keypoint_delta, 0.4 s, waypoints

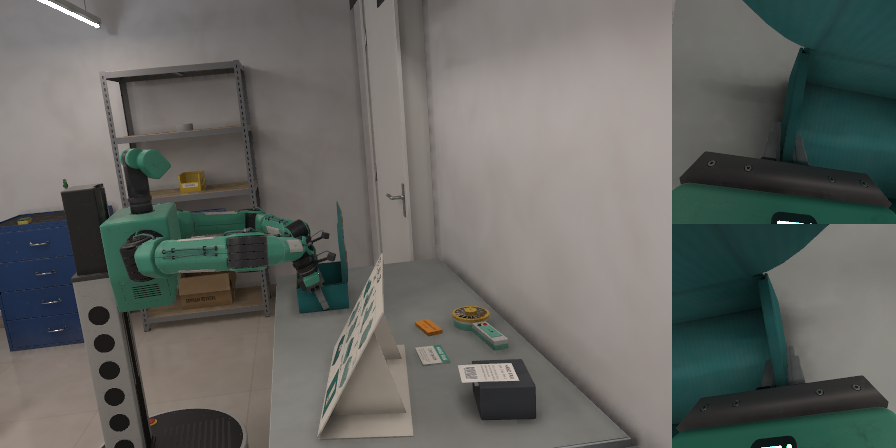R -93 625 1699, 33 94 2, 6 -1 -100, 9. L -114 623 1968, 35 94 3, 7 1 -100, 9. Base. Camera 647, -2 21 98, 100 9 0

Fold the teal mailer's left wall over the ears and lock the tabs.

R498526499510496493510496502 L503503500500500505500500496 B500500500
